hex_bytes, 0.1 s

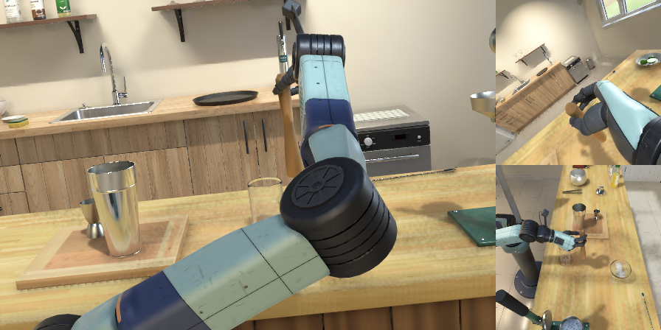R 56 159 1242, -61 40 69, 75 -1 66, 19, tips 14 28 124, 26 61 126, 5 62 125, -10 43 56, -22 41 51. Camera 469, -3 24 97, 99 11 0

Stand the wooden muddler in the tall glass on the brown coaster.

8557127757FE80580DF4C8008008007FD7F27F8800800800800800800800800800
